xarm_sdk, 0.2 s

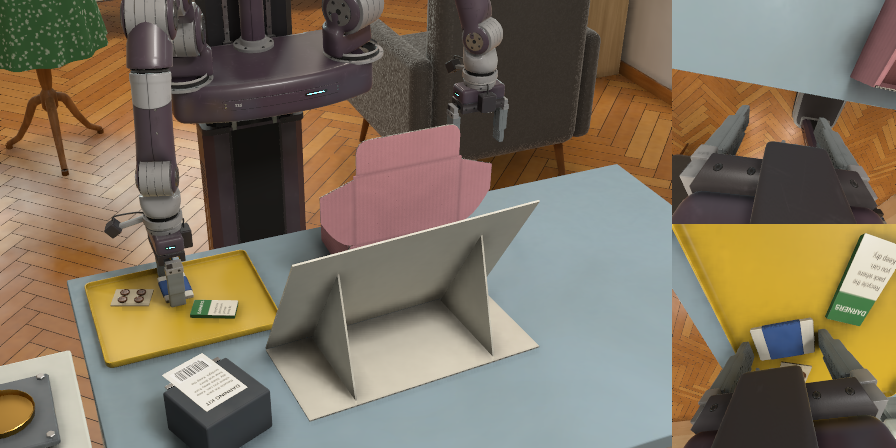R 427 -317 16, 1 0 -100, 100 0 1, 94. L 309 364 129, 0 0 -100, 0 -100 0, 94. Base. Camera 1915 -528 1044, -80 29 -52, 35 94 -2
right.set_servo_cartesian([427.4, -316.5, 16.4, 179.5, 0.2, 90.2])
right.set_gripper_position(850)
left.set_servo_cartesian([308.8, 364.0, 129.2, 179.9, 0.1, 0.0])
left.set_gripper_position(850)
base.move(0.0, 0.0, 0.0)

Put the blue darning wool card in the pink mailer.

right.set_servo_cartesian([427.3, -317.0, 16.6, 179.3, 0.6, 90.2])
right.set_gripper_position(705)
left.set_servo_cartesian([309.1, 364.1, 129.1, 179.9, 0.1, 0.0])
